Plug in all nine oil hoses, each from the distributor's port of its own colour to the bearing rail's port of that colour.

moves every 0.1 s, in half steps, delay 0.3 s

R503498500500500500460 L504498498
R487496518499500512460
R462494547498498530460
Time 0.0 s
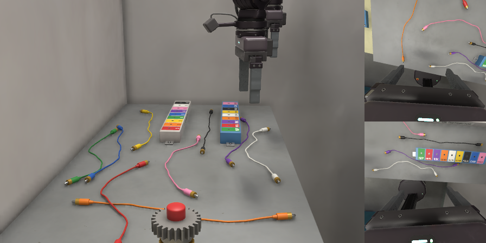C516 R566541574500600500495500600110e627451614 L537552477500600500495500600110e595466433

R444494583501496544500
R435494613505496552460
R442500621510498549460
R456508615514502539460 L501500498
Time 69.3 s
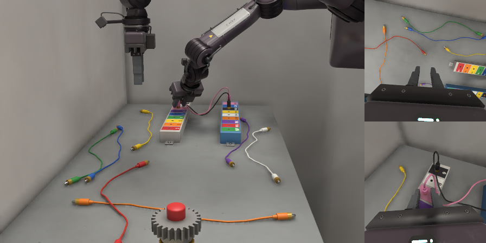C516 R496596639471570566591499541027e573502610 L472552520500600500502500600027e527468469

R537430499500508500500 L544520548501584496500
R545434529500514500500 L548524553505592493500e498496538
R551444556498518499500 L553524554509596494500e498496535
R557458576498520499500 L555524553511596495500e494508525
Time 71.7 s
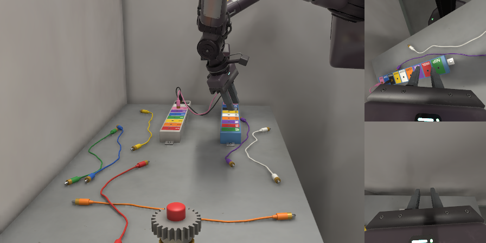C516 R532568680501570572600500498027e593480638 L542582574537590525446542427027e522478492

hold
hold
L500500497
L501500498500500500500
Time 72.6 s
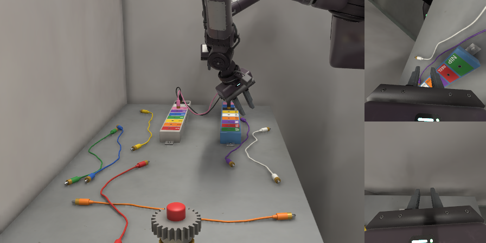C516 R532568680501570572600500498027e593480638 L552587580543585532419551470027e521483495

hold
R501496498 L519508508519526508500
R500496497 L536520518540552516500e495532507
L542524520547560520500e493546503
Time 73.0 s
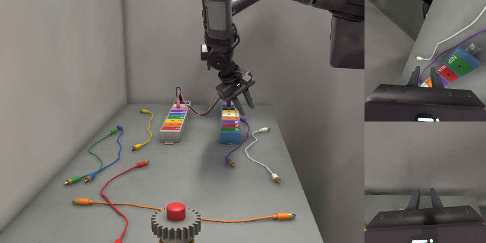C516 R532568680501570572600500498027e593480638 L552587580542585532420551470027e521483495

L537524516547558520500e494546501
L529526511546556522500e496542499
L521526508546552525500e495538494
L514524505544548524500e497540490
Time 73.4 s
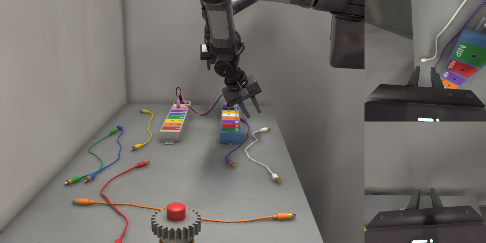C516 R532568680501570572600500498027e593480638 L560592584546580539411541522027e520491495

L510524500540542523500e498538489
L506518499531532519500e499528494
L504512498521522512500e500522493
R504498498501500498500 L504506498513512506500e500520490
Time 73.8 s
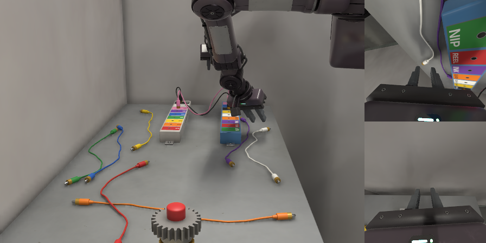C516 R532568680501570572600500498027e593480638 L563598586548574547422512561027e519499493

L504500498505504503500
R501498498
hold
hold
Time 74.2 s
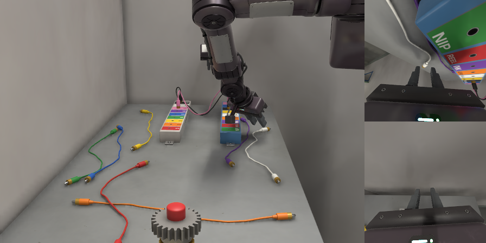C516 R532568680502570572600499498027e593480638 L564600586549572550429500570027e519502492

hold
hold
hold
L500500497
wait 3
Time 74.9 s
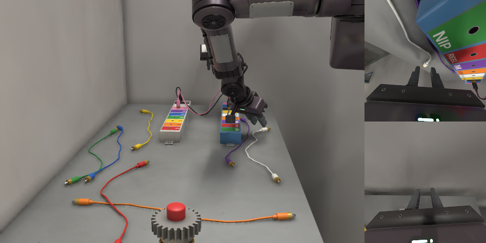C516 R532568680502570572600499498027e592481637 L564600586549572550429500570027e519502492

L513506509
L524512522
L528518527
L524522524500498500500
L519520515
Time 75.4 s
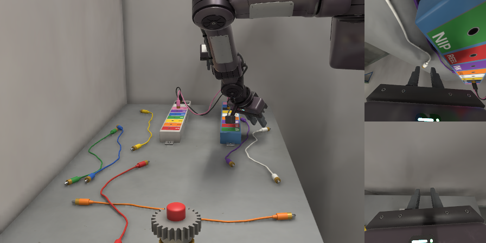C516 R532568680502569572600499498027e592481637 L564600586549572550429500570027e519503493

L511516505
L506512499
L502508497
hold
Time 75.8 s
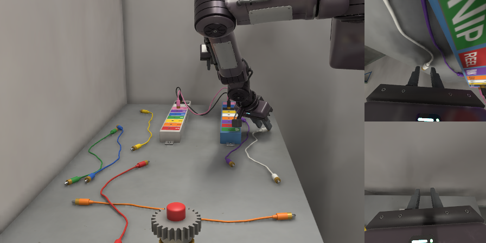C516 R532568680502570572600499498027e593481637 L570605592548572550428500570027e521508499

hold
hold
L501498498500500500473
hold
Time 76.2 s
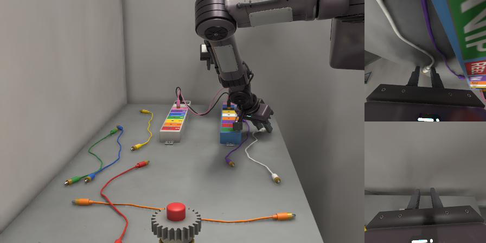C516 R532568680502570572600499498027e593481637 L570607592548572550428500570027e521509499

hold
hold
L501500498
hold
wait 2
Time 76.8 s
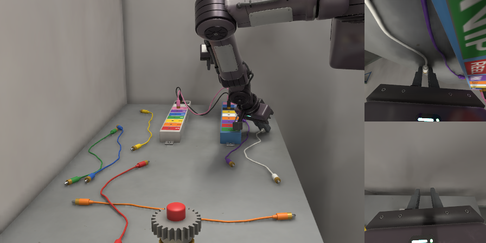C516 R532568680502570572600499498027e593481637 L570607592548572550428500570013e521509500

L496478502498498499500
L490454508495492494500
L483444510486484485500
L482448512479474478500
L478460514467462470500
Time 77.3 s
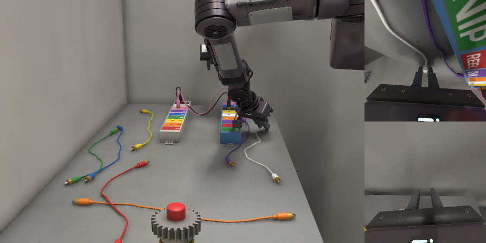C516 R532568680502570572600499498027e592481637 L569602593548572550426503567013e520507499

L478470514460454462500
L480476515457450460500
L480478515454448461500
L478478514452446461500
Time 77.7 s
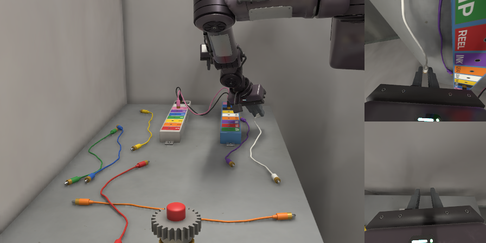C516 R532568680502570572600499498027e592481637 L564593596552572547416534542013e520505497

L477480516452446461500
L477482516452446461500
L477484516450448463500
L475490514449448464500
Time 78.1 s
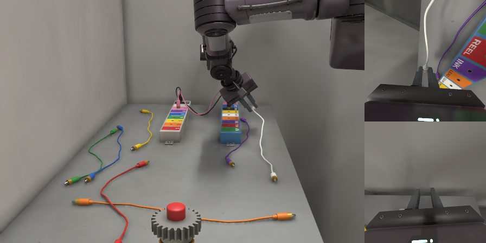C516 R532568680502570572600499498027e593481638 L559589600555572542424564490013e521508499

L473492518448448466500
L473496518448448466500
L475498519448448466500
L473498518447448468500
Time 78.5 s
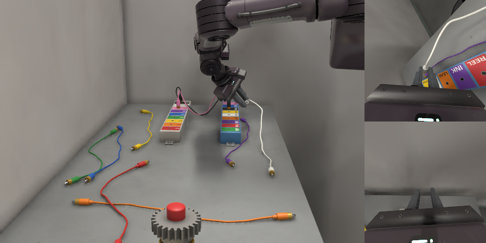C516 R532568680502570572600499498027e593481638 L553587603559571538453569444013e522510503

L474498516446448469500
L474498516446450472500
L475500514450452474500
L479502512458460480500
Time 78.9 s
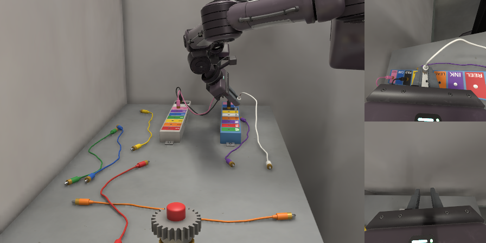C516 R532568680502570572600499498027e593481638 L547586608563570534498545411013e526513513

L487506508467470484500
L493510503480482491500e537494548
L498512499489490495500e522496528
L501512496e516502516
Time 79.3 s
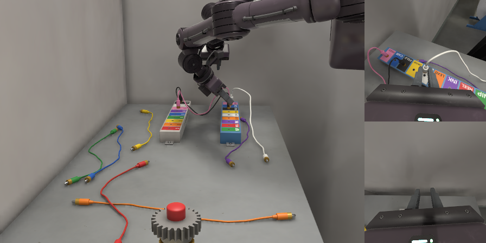C516 R532568680502570572600499498027e593481638 L542587612565570530534508406013e533513526

L502510494
L503506492
L505502493
hold
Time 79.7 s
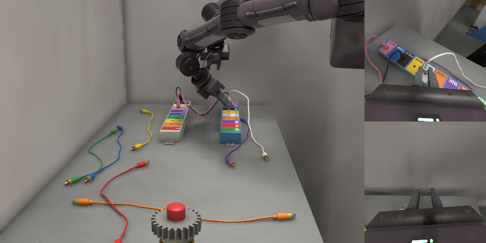C516 R532568680502570572600499498027e592480637 L540590613566570529540500409013e538512533

hold
L505498493
hold
hold
hold
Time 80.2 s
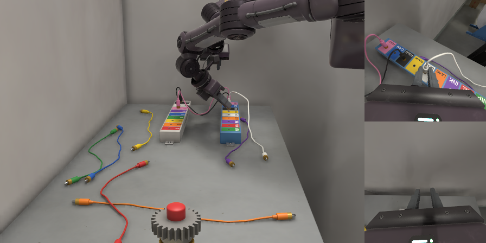C516 R532568680502570572600499498027e592480637 L540591613566570529540500408013e538513533

hold
L506496492
L507496490
hold
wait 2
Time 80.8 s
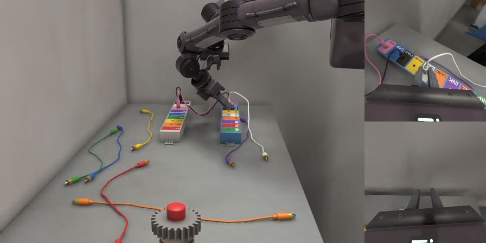C516 R532568680502570572600499498027e592480637 L540591613566570529540500408013e538513532

L505506493
L505512493
L505512493
L505510493
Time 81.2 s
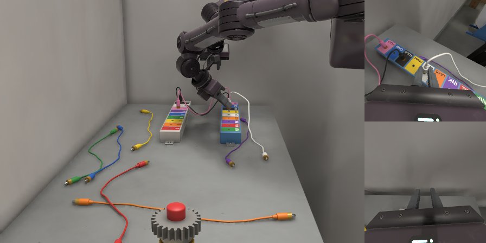C516 R532568680502570572600499498027e592480637 L541591612566570529540500408013e537513532

L505510493
L502510494
L503510492
hold
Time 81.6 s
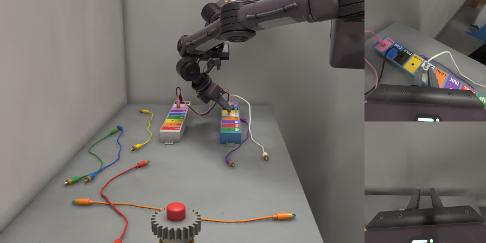C516 R532568680502570572600499498027e592480637 L541594612566570529540500408013e538514533

hold
L503510492
L502516494
L502516494498500503500e507504505
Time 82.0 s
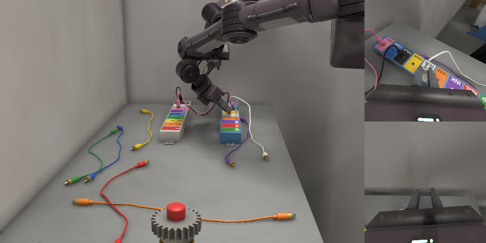C516 R532568680502570572600499498027e592480637 L541595612566569529540501408013e539515533

L502514494e498502499
Le502504501
hold
hold
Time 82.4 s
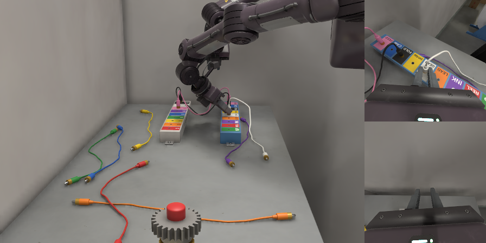C516 R532568680502570572600500498027e592480637 L541596612566569529540500408013e540515534

L503504492
L505496493499498502500
L505494493
hold
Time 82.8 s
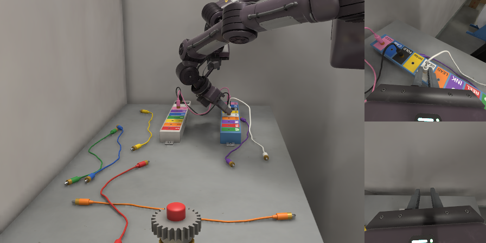C516 R532568680502570572600499498027e592481637 L541596612566569529540500408013e539515533

hold
hold
L505496493500500500514
L505498493
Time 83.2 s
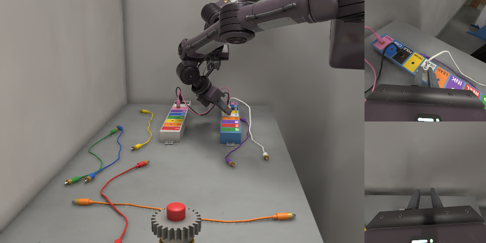C516 R531568680502570572600499498027e593480638 L541596612566570529541500409013e538515532

hold
hold
hold
hold
hold
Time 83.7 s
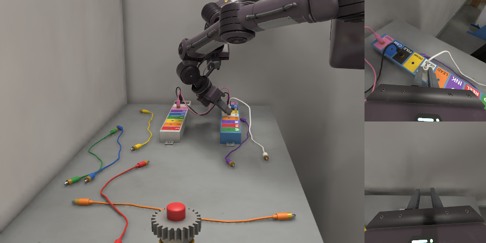C516 R532568680502570572600499498027e593480638 L541596612565570529541500409013e538515532

hold
R506500467490500500500 L486478488
R511504435479500502500 L466456479
R515504408470498501500 L450438467
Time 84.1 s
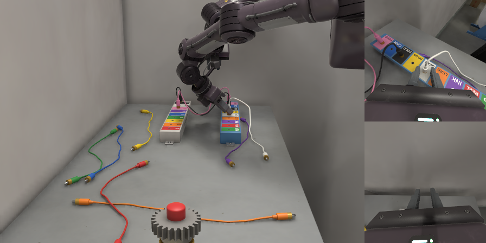C516 R532568680502570572600499498027e592480637 L541596612565570529541500409027e538515532

R519506393466498500500 L441432459500498500500
R517504382461498500500e514480505 L432434450500492500500
R517506378458498500500e509466494 L431442442500488500500
R518506376458498500500e511470495 L426456431500486500500
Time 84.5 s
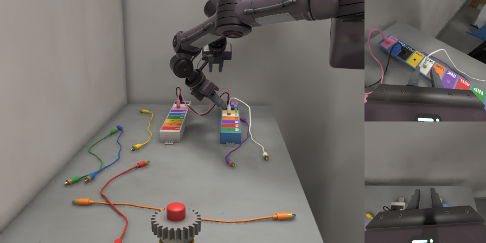C516 R534569665500581559600500500027e597478640 L532587608565570529541500409027e533507528

R520506374457498499500e513492506 L425468423500484500500
R518506376457500499500e512508514 L423476422500480500500
R520506377457500499500 L423482422500480500500
R520506377457498499500 L423486422500480500500
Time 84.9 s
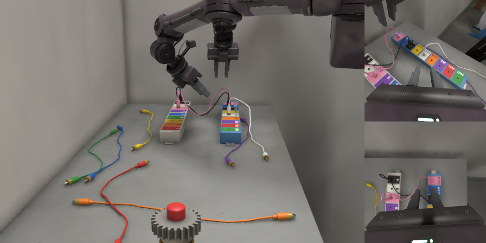C516 R537571643499593536600500501027e599472640 L517576597563570534548500412027e527502519

R520506374457498499500 L423486422500480500500
R518508376457498499500 L426486424500480500500
R520508377457498499500 L432486430500482500500
R520506377455498498500 L442486440500482500500
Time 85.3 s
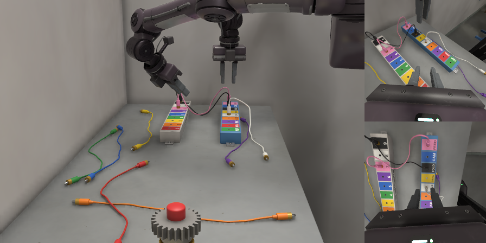C516 R541572613500600501600500502027e603476645 L497572579556570545562500422027e521499504

R520506377455498498500 L454488453500484500500
R520506377457498499500 L470492467500490500500
R519506379457498499500 L485494480500494500500
R518512383457500499500 L497496490
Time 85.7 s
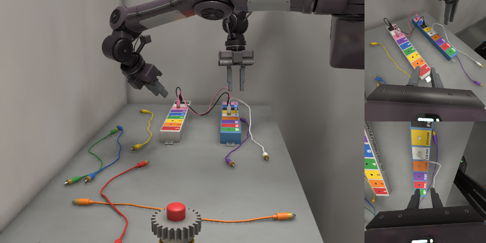C516 R545574589501596473600500504027e604482647 L483569566550570551571500430027e520497500

R517518392457500499500
R517522407460498499500
R513526422464498499500
R509526442471500499500
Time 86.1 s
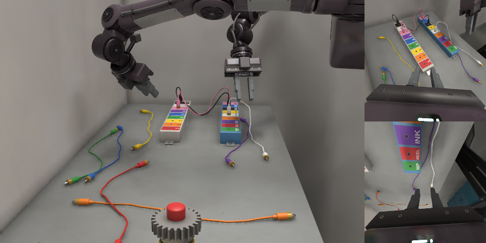C516 R549576560503581441600500505027e602498648 L477568561547570554575500434027e520497498

R506520463478500500500
R505510482
R505504493
R503500500499500502500
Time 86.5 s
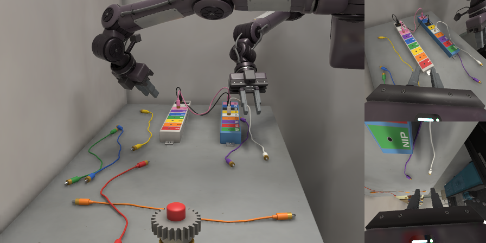C516 R551581546505566425600500506027e601508647 L477568561547570554575500434027e520497498

L506498499
hold
hold
hold
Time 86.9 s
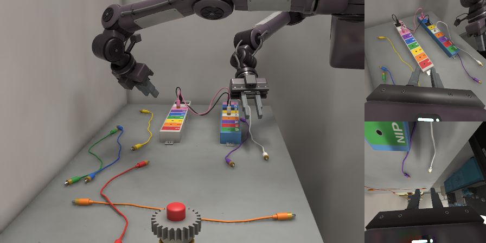C516 R551582544504562422600501506027e602511646 L477568561547570554575500434027e520497499

hold
L508498503
hold
R502500501 L506500502
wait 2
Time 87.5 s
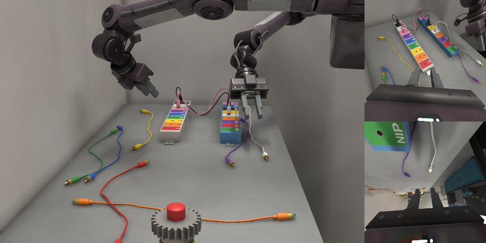C516 R551582544504562422600501506027e602511646 L477568561547570554575500434027e520497499

R504500498
R509512494500502500500
R515528489500506500500
R521540483498508499500
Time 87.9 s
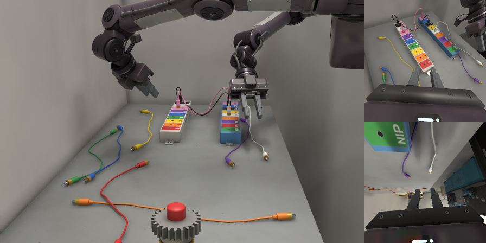C516 R551582544504562422600501506027e602511646 L477568562547570554575500434027e520497499

R524546480500508500500
R525548478500508500500
R524546480500508500500
R519536487500508500500
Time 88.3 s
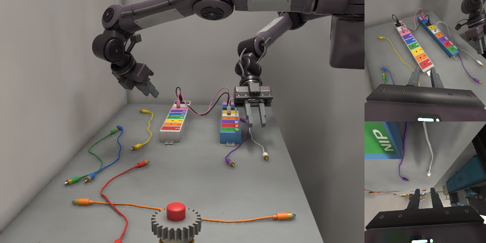C516 R555591541501562421600500501027e603516646 L478568562547570554575500434027e520497499

R514524490500506500500
R508512496
R504504498
hold
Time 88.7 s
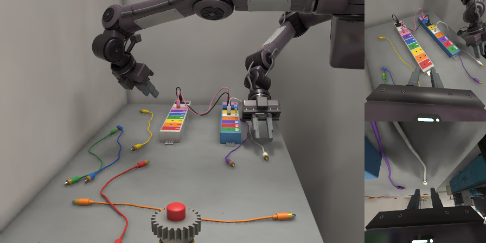C516 R558598538497562421600500496027e604521645 L477568561547570554575500434027e520497499

hold
R500506483500502500500
R499514467
R499520463
R499522470500502500500
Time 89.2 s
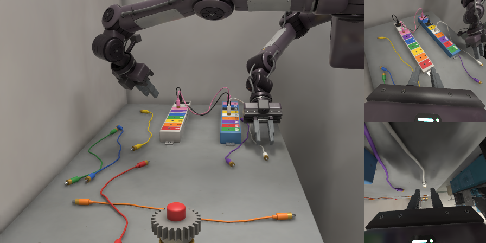C516 R559600537496562421600500495027e604523644 L477568562547570554575500434027e520497499

R500520478
R502518490
R502512497
R503506500
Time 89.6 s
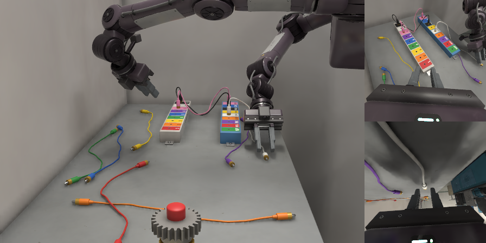C516 R558604530496561421600500494027e601527640 L477568561547570554575500434027e520497499

R503502500
hold
hold
R503500500500500500473
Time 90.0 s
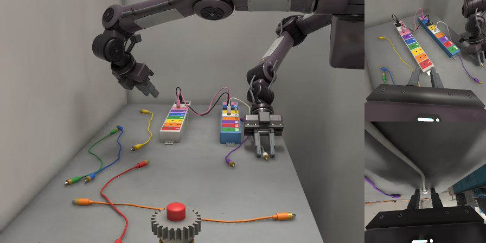C516 R558607529495561421600500494027e600529638 L478568561547570554575500434027e520497499

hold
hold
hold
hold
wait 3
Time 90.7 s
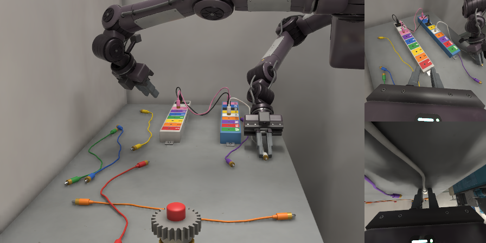C516 R558607529495561421600500494013e600529638 L477568561547570554575500434027e520497499

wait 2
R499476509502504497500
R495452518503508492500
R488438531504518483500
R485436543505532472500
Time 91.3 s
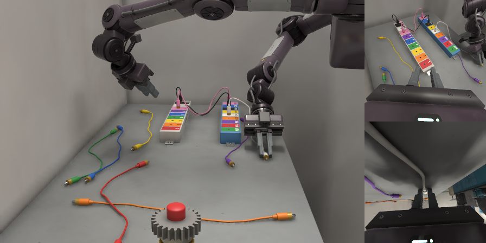C516 R558605529495562422600499493013e601528639 L477568561547570554575500434027e520497499

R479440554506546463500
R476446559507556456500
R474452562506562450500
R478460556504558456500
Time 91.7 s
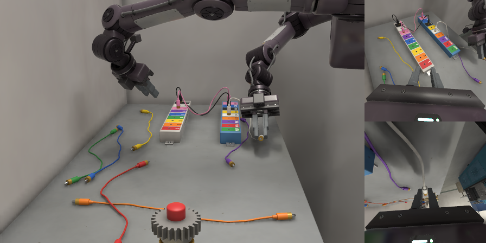C516 R555593536491566425595484474014e604523644 L477568561547570554575500434027e520497499

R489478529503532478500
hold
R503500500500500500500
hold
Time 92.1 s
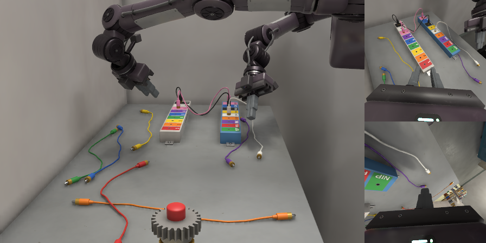C516 R549584549483573433566459438000e610517650 L478568562547570554575500434027e520497499

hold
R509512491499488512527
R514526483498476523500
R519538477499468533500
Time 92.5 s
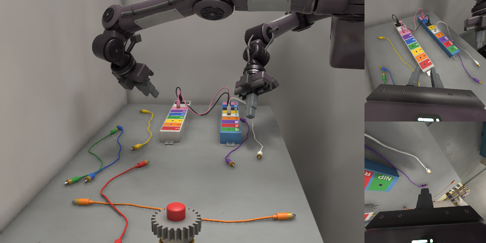C516 R549584549483573433566458438000e610517650 L478568562547570554575500434027e520497499

R521544473499464540500
R522544472497464542500
R521540473496466541500
R517532480497472532500
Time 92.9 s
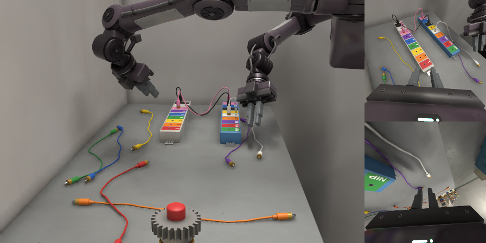C516 R553592544482568429586476455027e611521649 L478568562547570554575500434027e520497499

R512522486498482523500
R509512491500490514500
hold
hold
